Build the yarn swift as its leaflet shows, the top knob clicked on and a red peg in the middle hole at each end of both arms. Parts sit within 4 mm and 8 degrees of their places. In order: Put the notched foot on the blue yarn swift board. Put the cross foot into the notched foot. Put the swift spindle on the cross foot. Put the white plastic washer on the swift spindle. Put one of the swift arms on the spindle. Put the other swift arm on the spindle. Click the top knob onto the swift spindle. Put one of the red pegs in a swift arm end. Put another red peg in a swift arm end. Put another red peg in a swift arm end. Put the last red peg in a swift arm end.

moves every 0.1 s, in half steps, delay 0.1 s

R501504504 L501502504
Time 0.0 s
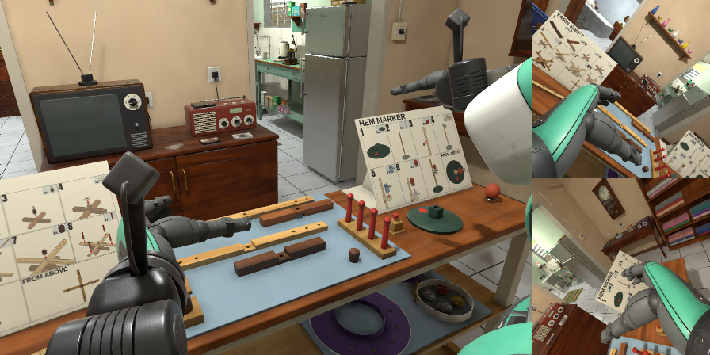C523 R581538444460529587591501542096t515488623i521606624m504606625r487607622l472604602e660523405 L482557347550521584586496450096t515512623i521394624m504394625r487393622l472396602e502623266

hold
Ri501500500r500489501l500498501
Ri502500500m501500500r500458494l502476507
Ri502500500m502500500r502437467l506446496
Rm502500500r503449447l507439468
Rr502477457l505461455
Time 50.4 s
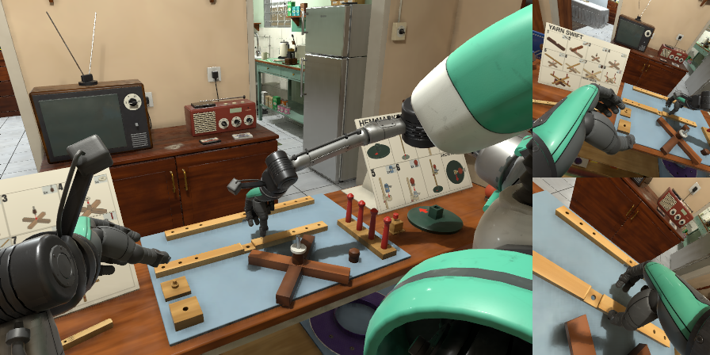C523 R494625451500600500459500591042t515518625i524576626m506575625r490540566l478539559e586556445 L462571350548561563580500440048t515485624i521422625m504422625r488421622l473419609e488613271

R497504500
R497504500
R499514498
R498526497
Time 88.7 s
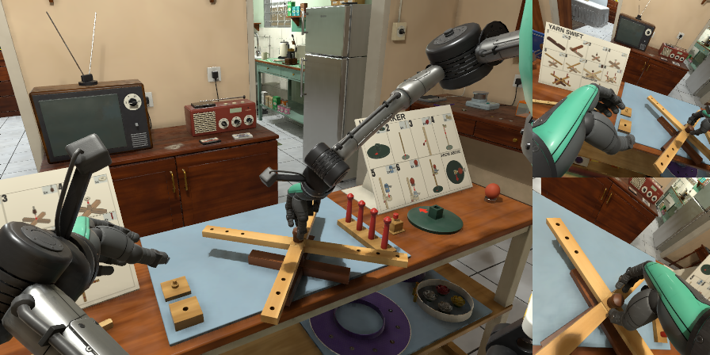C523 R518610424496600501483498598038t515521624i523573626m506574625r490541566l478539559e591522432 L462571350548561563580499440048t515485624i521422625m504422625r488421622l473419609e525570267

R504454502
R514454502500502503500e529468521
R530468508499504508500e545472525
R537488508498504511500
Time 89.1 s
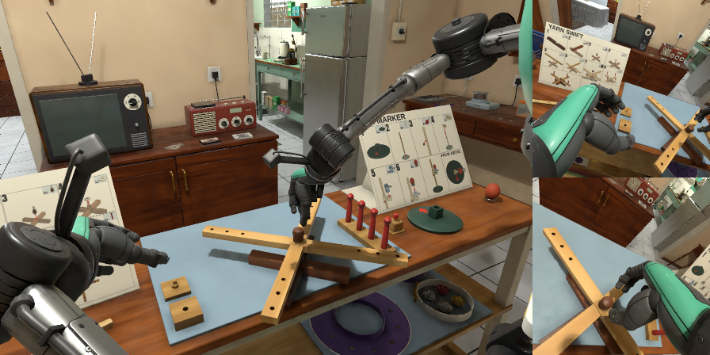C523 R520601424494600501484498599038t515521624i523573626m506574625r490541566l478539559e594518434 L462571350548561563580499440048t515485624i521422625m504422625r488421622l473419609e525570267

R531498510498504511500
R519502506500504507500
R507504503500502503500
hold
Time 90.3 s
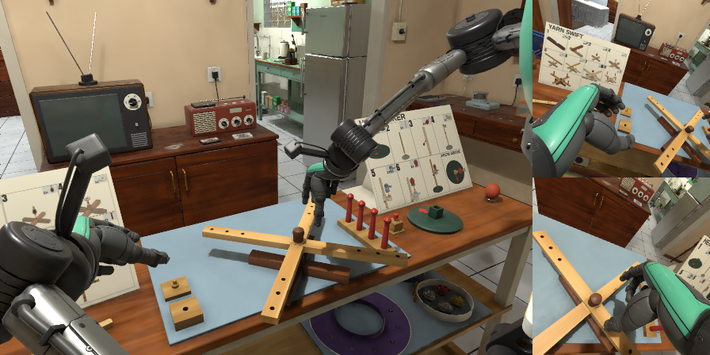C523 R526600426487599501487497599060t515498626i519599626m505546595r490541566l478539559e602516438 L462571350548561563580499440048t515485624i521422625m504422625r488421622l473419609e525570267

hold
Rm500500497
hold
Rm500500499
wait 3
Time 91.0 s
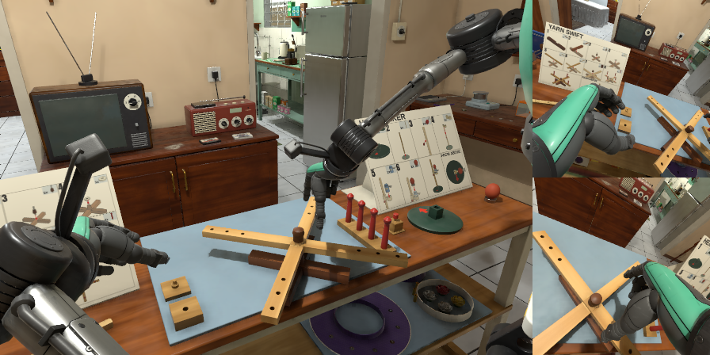C523 R526600426487599501487497599072t515488623i515605624m506544574r490541566l478539559e602516437 L462571350548561563580499440048t515485624i521422625m504422625r488421622l473419609e525570267

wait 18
R508504504500502503500t500504501i500499500
R523504508500502507500t500512502i500494502
R548506512499506516500t500516501i500489501
R570506516497508524500t500514500i500485501
R590508519498512531500t500510500i500489500e620494513
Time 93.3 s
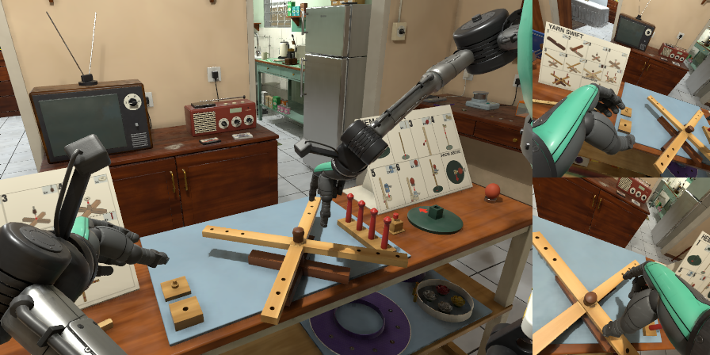C523 R531600427482598501489497599058t515499625i515599626m506544574r490541566l478539559e608516439 L462571350548561563580499440048t515485624i521422625m504422625r488421622l473419609e525570267

R601510521497512534500t500511500i500490500e636496501
R604512522498514536500t500514500i500489500e652506485
R603518525498514536500t500513500i500489500e656512468
R603524525498514536500t500510500i500489500e645500458
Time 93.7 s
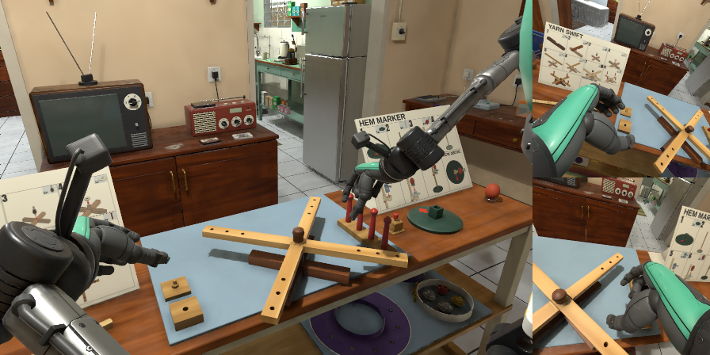C523 R550600431460592503499496600035t515514624i515583626m506544574r490541566l478539559e634517439 L462571351548561563580499440048t515485624i521422625m504422625r488421622l473419609e525570267

R598530524498512536500t500508500i500488500
R568526516499508526500t500502499i500494499m500500499l501500500
R534518510t500499500i500498500m501500500
R512514506501502504500t500499500i500499500m500500501
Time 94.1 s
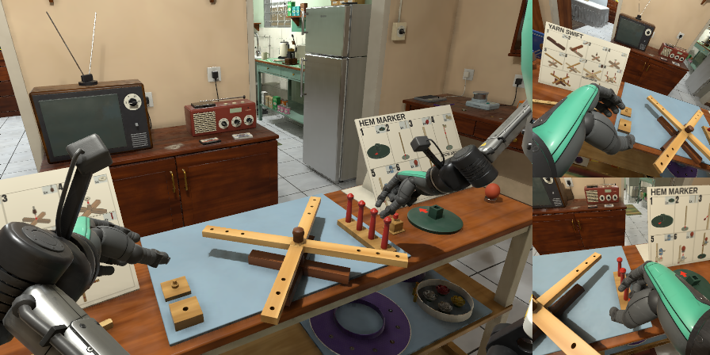C523 R569604436440580506508498600018t515524624i515570626m506543574r490541566l478539559e656516432 L463571350548561563580499440048t515485624i521422625m504422625r488421622l473419609e525570267

R509516506500502503500t501508499i501490499m500500499r500500499l500500499
R511516505500502503500t500501500i500498500m499500500r500499500l500499500e521502488
R513514505501502504500t500504499i500496499e525500487
R512514504499502506500t499499501i499503501m500500501r500500501l500500501e529506482
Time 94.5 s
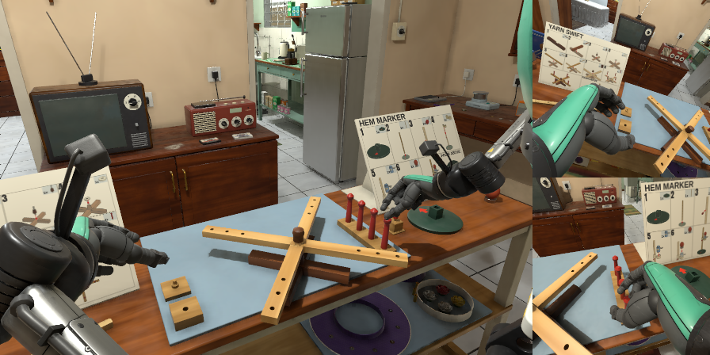C523 R571607437438578507509498600012t515527624i516564625m506543574r490540565l479539559e658517431 L462571351548561563580499440048t515485624i521422625m504422625r488421622l473419609e525570267

R507514503499502506500e532510480
R510514503501502504500i499502500e534512476
R511512505501500504500e530508476
R510514503499500506500e531508475
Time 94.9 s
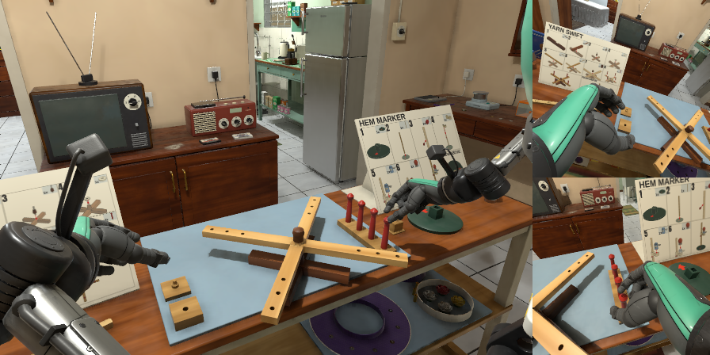C523 R574609437435576508510499599014t515526625i515567626m506543574r490540566l479539560e662520428 L462571350548561563580499440048t515485624i521422625m504422625r488421622l473419609e525570267

R508512504e532510472
R511516505499502506500e534512468
R513522508500502507500e535520460
R516530508500504507500e538528453
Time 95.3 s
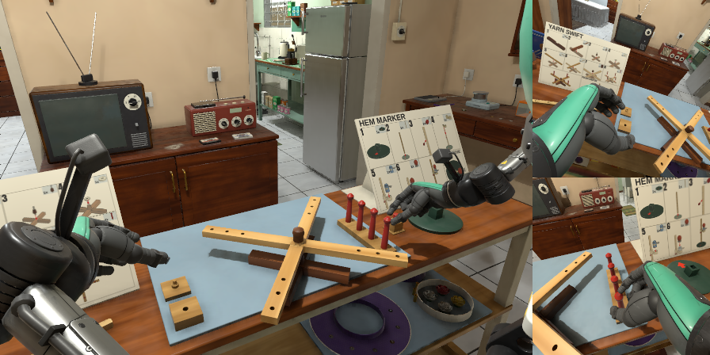C523 R577611438433574508511500599014t515526625i515567625m506544575r490540566l479539560e668524422 L462571350548561563580499440048t515485624i521422625m504422625r488421622l473419609e525570267

R516534508500504507500e536532447
R513534508500504507500e531534446
R503532508e521530453
R493530505501502502500e511526467
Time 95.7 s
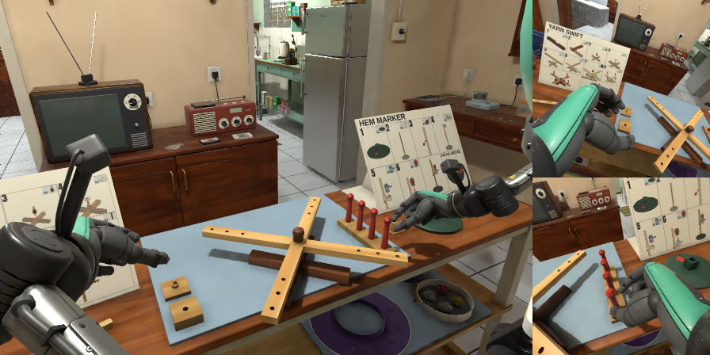C523 R581617439429570509513500599014t515526625i515567625m506544575r490540566l479539560e674532411 L462571350548561563580499440048t515485624i521422625m504422625r488421622l473419609e525570267

R491518504501500502500e506512484
hold
hold
hold
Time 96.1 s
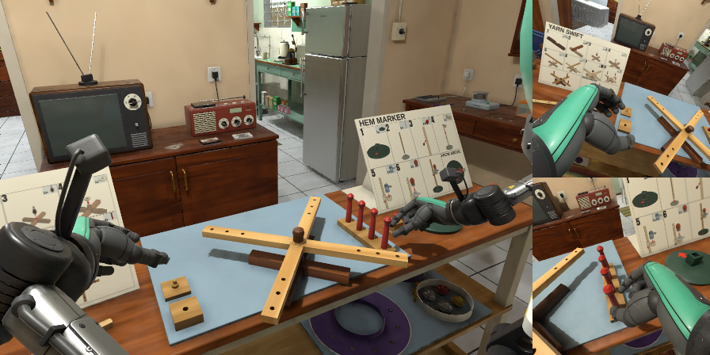C523 R580620440429569510513500599014t515526625i515567625m506544575r490540566l479539560e675537407 L462571351548561563580499440048t515485624i521422625m504422625r488421622l473419609e525570267

R496512505
R493522510500502497500e503516480
R486534512e500534466
R482540513t500503499i500498500e495542459
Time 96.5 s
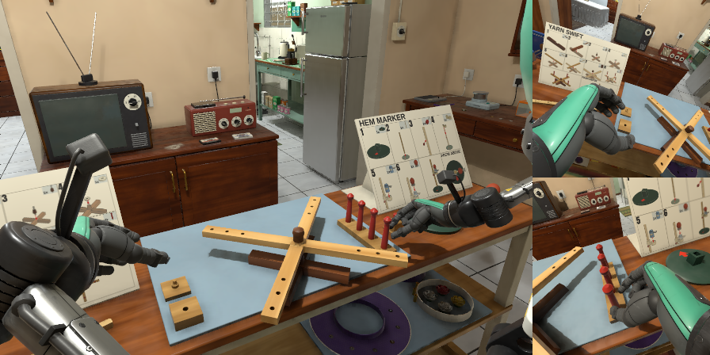C523 R580623441429570510514500599014t515526625i515567625m506544575r490540566l479539560e674539406 L462571351548561563580499440048t515485624i521422625m504422625r488421622l473419609e525570267

R481536508t501505499m500500499e495536462
R483528504t501509498i501494499m500500497r500500498l500500498e496526471
R490518503t501500500i500499500m499500500r500499500l501500500
Rt500503499i500496499m499500500r500500499l500500499
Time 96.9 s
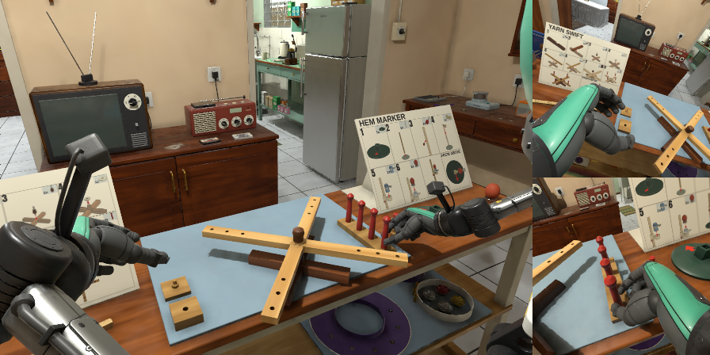C523 R577629442430570510514500599006t516532623i516563625m506543573r490540565l479539559e672548399 L462571350548561563580499440048t515485624i521422625m504422625r488421622l473419609e525569267

Rt499496501i499502501m500500502r500500501l500500501
Rt500499501i500500501
Rt500502501i500498501
Ri501495500
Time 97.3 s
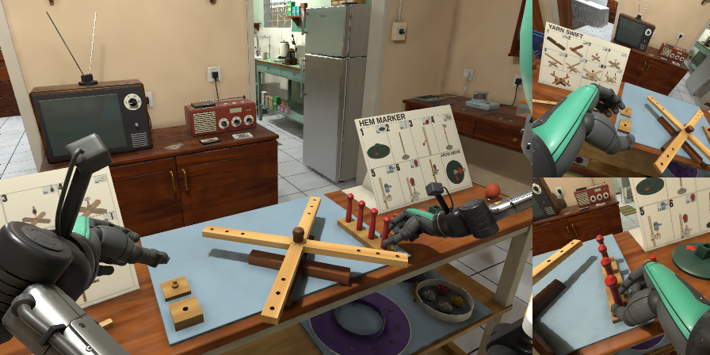C523 R577630442430570511514500599009t515530624i515564626m506543574r490540566l479539560e671549398 L462571351548561563580499440048t515485624i521422625m504422625r488421622l473419609e525570267

Rt500505500i501494500
Rt500505500i501494500
Rt500503499i500496499
Rt501508497i501492497m500500498r500500498l500500498
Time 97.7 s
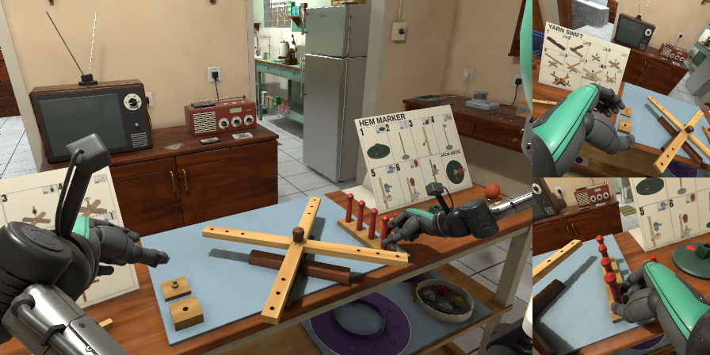C523 R577629442430570511514500599004t515533625i516560627m506543574r490540566l479539560e671549398 L462571350548561563580499440048t515485624i521422625m504422625r488421622l473419609e525570267

Rt501512495i502489495m500500497r500500497l501500497
Rt501512496m500500497
Rt501512496i501489496m500500497r500500497l501501497
Rt501512497m500500497r500500497
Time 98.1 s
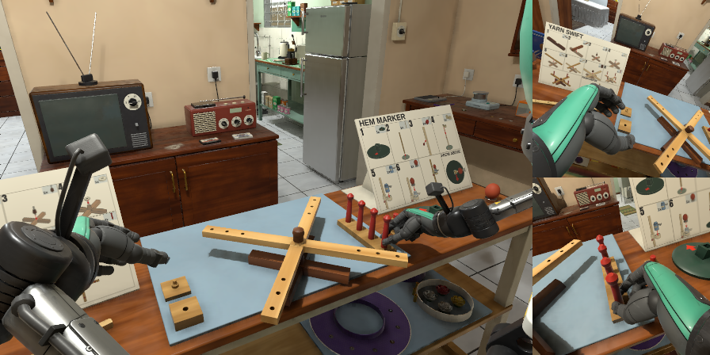C523 R577630442430570511514500599002t516534624i517559625m506544572r490540563l479539557e671549398 L462571350548561563580499440048t515485624i521422625m504422625r488421622l473419609e525570267

Rm500500497l500500498
Rm500500497r500500497l500500498
R498500501
R498490501m500500497r500501497l500501498e516490488
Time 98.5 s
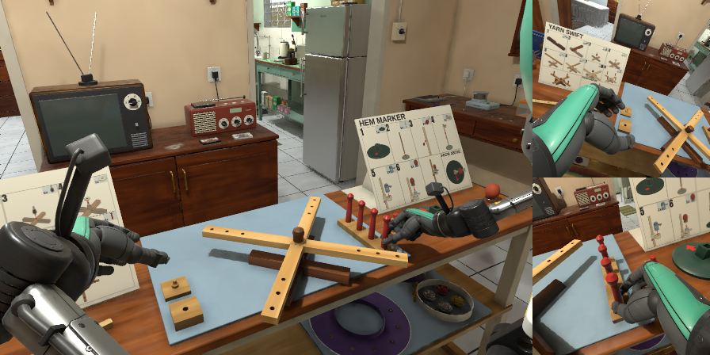C523 R577629442430570511515500599002t515534624i516559625m506544568r490540560l479540554e671549398 L462571350548561563580499440048t515485624i521422625m504422625r488421622l473419609e525570267

R497478500e522488479
R493462497m500500497l500501498e526486474
R484448492m500500497r499501498e528486470
R464442474e518498470
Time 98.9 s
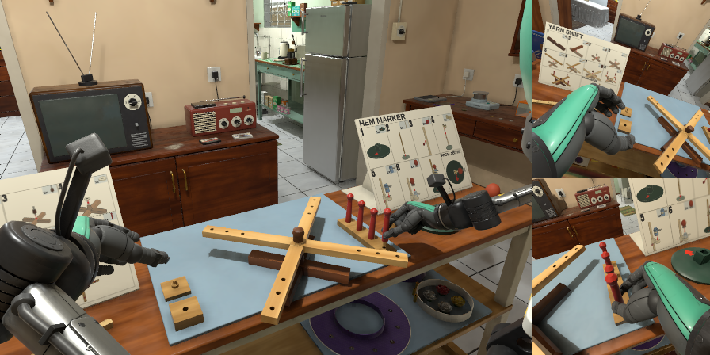C523 R576623441430571511515500599002t515534624i516559625m506544565r490541557l478541552e673548396 L462571351548561563580499440048t515485624i521422625m504422625r488421622l473419609e525570267

R443440455e504508478
R427444442m500501499r500502499l500501499e490520483
R420448436e479532481
R415458433e468546472
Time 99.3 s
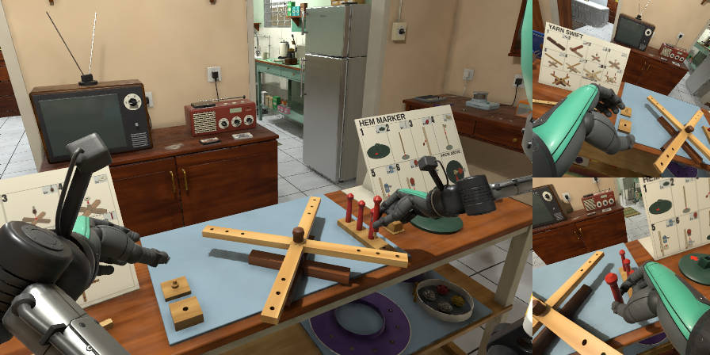C523 R565611432430571511515500599003t515534624i516559625m507545563r490543556l478542551e672550393 L462571350548561563580499440048t515485624i521422625m504422625r488421622l473419609e525569267

R413468429501498502500e456554462
R412478428e444556456
R412486428e438554454
R409492427e431550451
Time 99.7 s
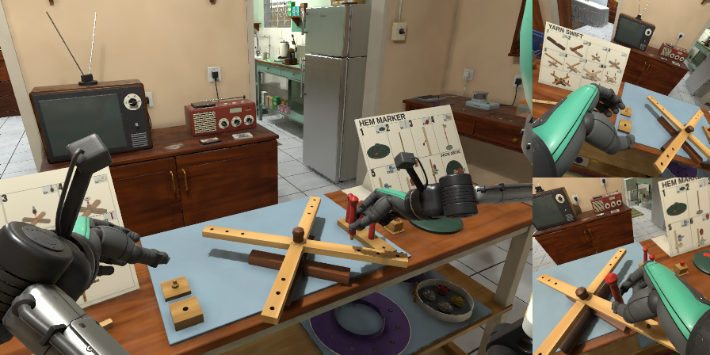C523 R547604417430570511515499599003t515534624i516559625m507545563r490543555l478542550e661562387 L462571351548561563580499440048t515485624i521422625m504422625r488421622l473419609e525570267

R409496427e425544450
R409500427e422536450
R409502427e422528450
R409502427e418520468
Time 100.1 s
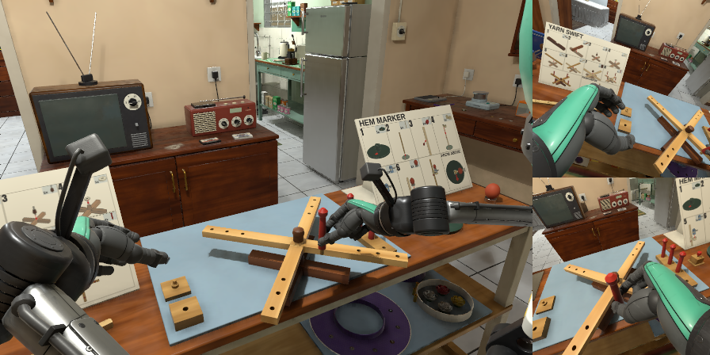C523 R528603401430570511515499599003t515534624i516559625m507545563r490543555l478542550e643573377 L462571351548561563580499440048t515485624i521422625m504422625r488421622l473419609e525570267

R413504429e418512495
R425508440e429508497
R442514453502498499500e448504485
R465522471
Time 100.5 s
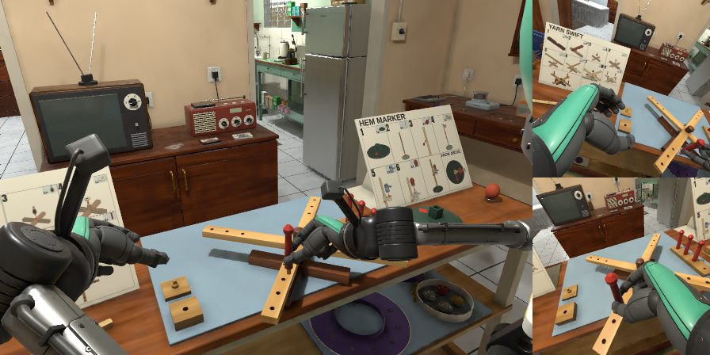C523 R512604388430570511515499599003t515534624i516559625m507545563r490543555l478542550e625576374 L462571350548561563580499440048t515485624i521422625m504422625r488421622l473419609e525570267

R485526489
R496522501
hold
hold
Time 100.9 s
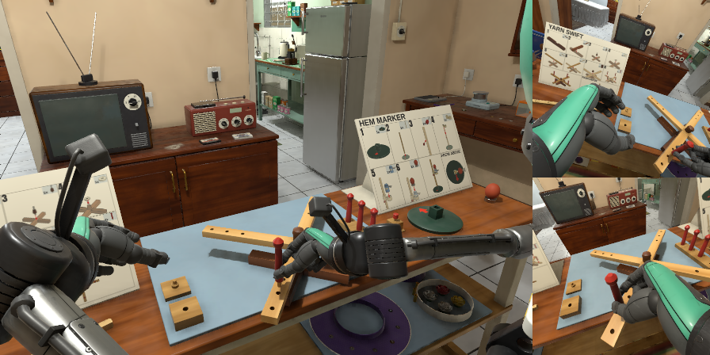C523 R508608385430570511514499599003t515534624i516559625m507545563r490543555l478542550e620576372 L462571350548561563580499440048t515485624i521422625m504422625r488421622l473419609e525570267

hold
R497508500501502502500
R497512495504502502500
R497514495504500502500
R498514497504500499500
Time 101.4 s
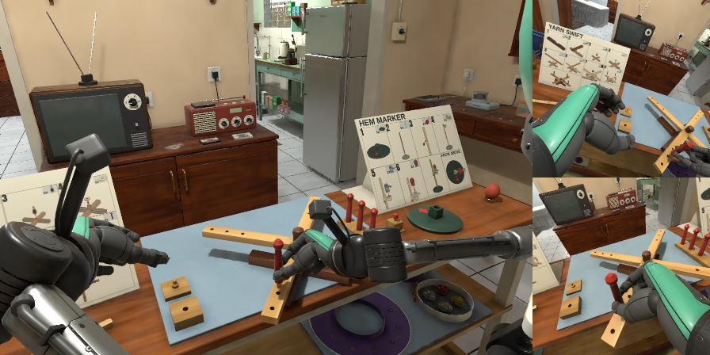C523 R508608384429570512515498599003t515534624i516559625m507545563r490543555l478542550e620576371 L462571350548561563580499440048t515485624i521422625m504422625r488421622l473419609e525570267

R497514500503500500500
R497516500
R498518501
R498518501
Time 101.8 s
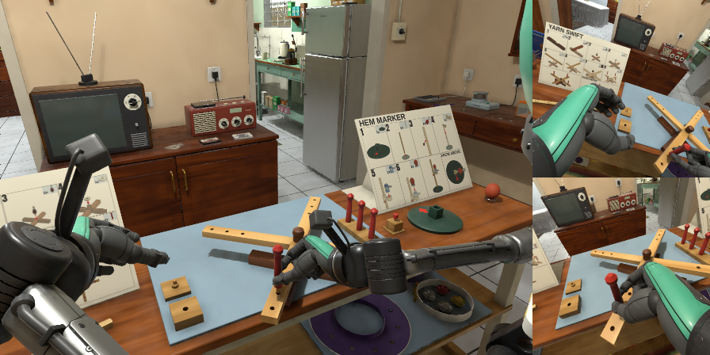C523 R508611384429569514515496599003t515534624i516559625m507545563r490543555l478542550e619576371 L462571350548561563580499440048t515485624i521422625m504422625r488421622l473419609e525570267

R498516501
R497516502
R497514502
R497512502
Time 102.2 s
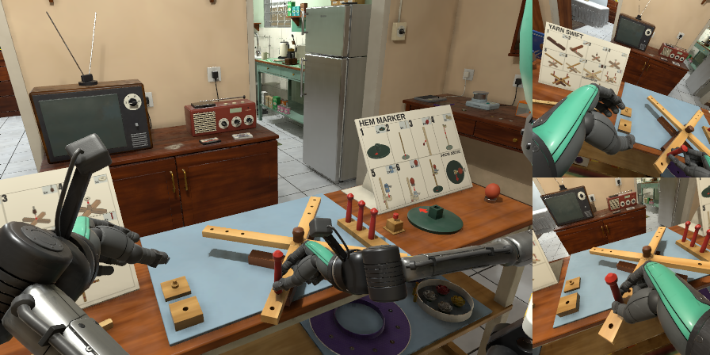C523 R508614384429569513514496599003t515534624i516559625m507545563r490543555l478542550e619576371 L462571350548561563580499440048t515485624i521422625m504422625r488421622l473419609e525570267

hold
R498504501
hold
hold
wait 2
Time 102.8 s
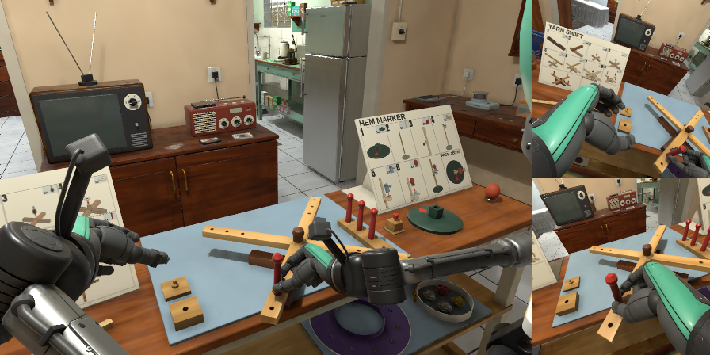C523 R508615384429569513514496599004t515534624i516560625m507545563r490543555l478542550e619576371 L462571350548561563580499440048t515485624i521422625m504422625r488421622l473419609e525570267

Rt501506498i501494498
Rt499500500i500499500
Rt500499500i500501500
Rt500499500i500502500
Rt501498500i500502500
Rt500497500i499503500
Rt500497500i499503500
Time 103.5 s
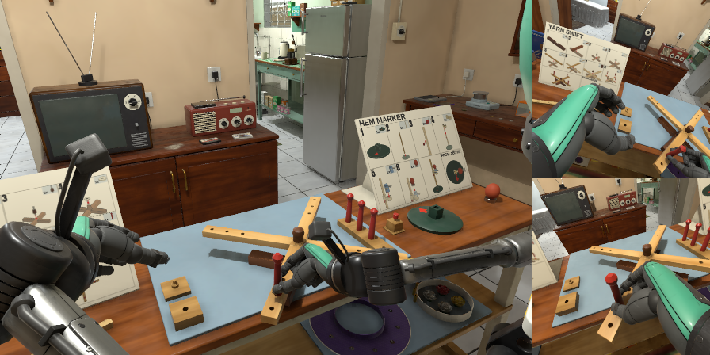C523 R508615384429569513514496599007t515532624i516562625m507545563r490543555l478542550e619576371 L462571350548561563580499440048t515485624i521422625m504422625r488421622l473419609e525570267

Rt500497500m500499505r500498504l500498503
Rm500499504
Rt500499500i500501500m500499508r500498507l501498506
Rm500500505r500500504l501499503
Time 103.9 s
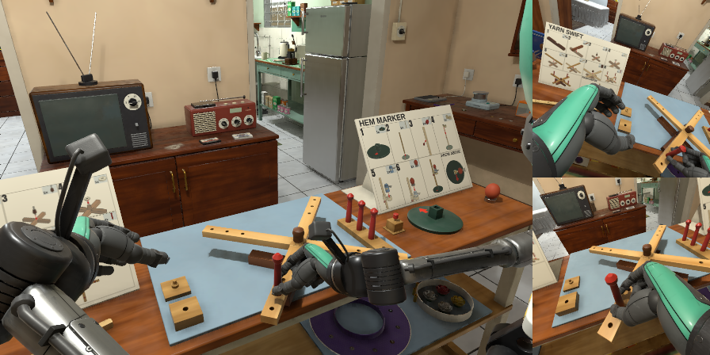C523 R508615384429569513514496599011t515528624i515565626m507544566r490541559l478540553e619576371 L462571350548561563580499440048t515485624i521422625m504422625r488421622l473419609e525570267

Rm500500503r500500503
Rm500500502r500500502l500500502
Rm500500502r500500502l500500503
Rr500500502l500500502
R501498502t500498500i500502500m499500502r500500502l500500502
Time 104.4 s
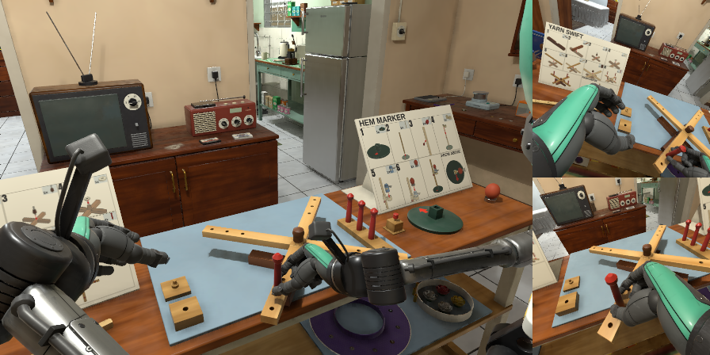C523 R508615384429569513514496599011t515528624i515566626m507543572r490541564l478539558e619576371 L462571350548561563580499440048t515485624i521422625m504422625r488421622l473419609e525570267

R507488500m499500502
R519474499r500499501
R529456499m500500501l501500500e541500505
R541456513e550498511
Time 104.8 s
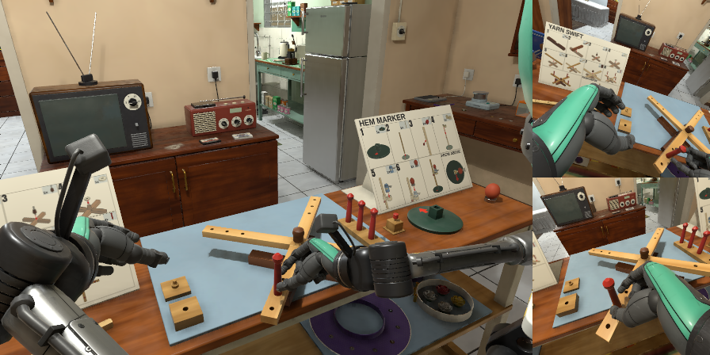C523 R511610384429569513514496599014t515527625i515567626m506543574r490540566l478539559e621576371 L462571350548561563580499440048t515485624i521422625m504422625r488421622l473419609e525570267

R549474534499504498500e560494519
R558492557499506498500e567490526
R567500570497508500500e576486532
R573504578497508500500e584480536
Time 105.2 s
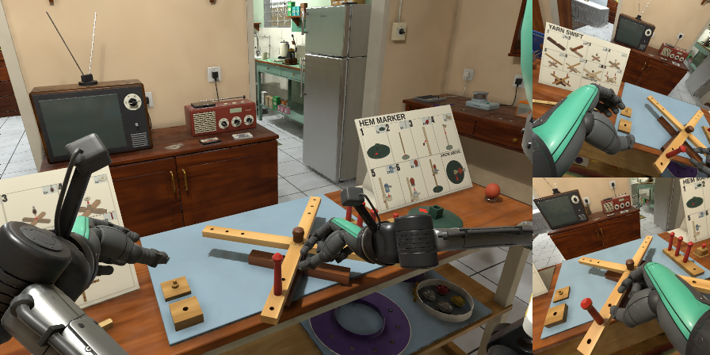C523 R522605391430570515517496598014t515527624i515568626m506543574r490540566l479539559e631575375 L462571350548561563580499440048t515485624i521422625m504422625r488421622l473419609e525569267

R575504582500508500500e583474537
R575504582500510500500e583468537
R575504582497510500500e580462536
R574504580497508500500e577456536
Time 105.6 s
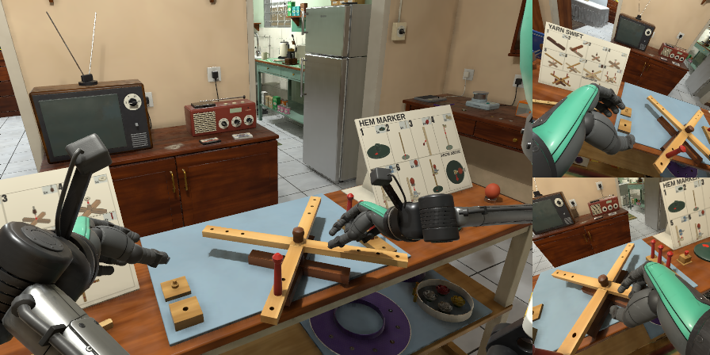C523 R538605408431570519523497597014t515527624i515568626m506543574r490540566l479539559e646571383 L462571350548561563580499440048t515485624i521422625m504422625r488421622l473419609e525570267

R574504580499508498500e575450537
R575504582499510498500e573446537
R575504582499510498500e570440536
R574506580499508498500e566434534
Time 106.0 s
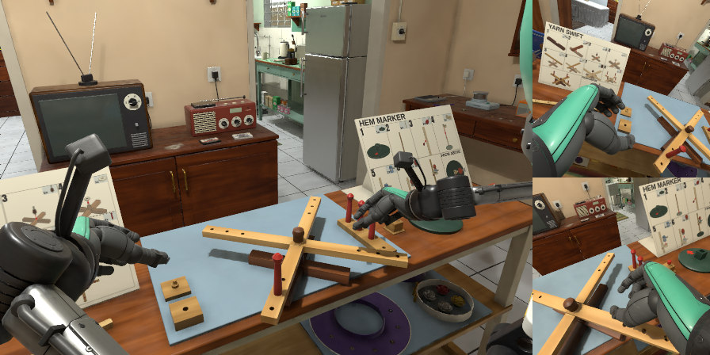C523 R555604424432570522529498596014t515527624i515568626m506543574r490540566l479539559e660561392 L462571350548561563580499440048t515485624i521422625m504422625r488421622l473419609e525570267

R574508580499508498500e560430533
R572512581499510498500e554428531
R571518579499510498500e546434524
R560524568499508498500e538456498
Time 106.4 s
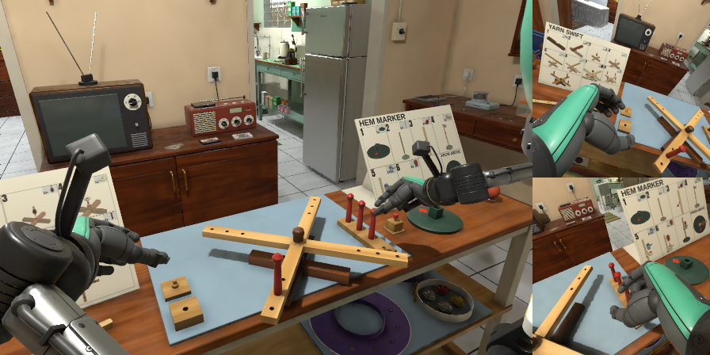C523 R570606441434570525534499594014t515527624i515568626m506543574r490540566l479539559e670549399 L462571350548561563580499440048t515485624i521422625m504422625r488421622l473419609e525570267

R542536549497506500500e528484480
R522548531e510506476
R503562518e495524476
R490560507e487528478
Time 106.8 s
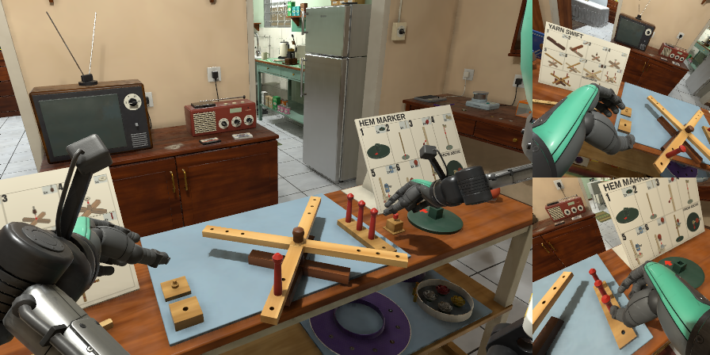C523 R579613450434571526537500593014t515527624i515568626m506543574r490540566l479539559e674546398 L462571350548561563580499440048t515485624i521422625m504422625r488421622l473419609e525570267

R485548506e488522484
R489528505e495510489
R492514503e503500493
R498506501e508494494
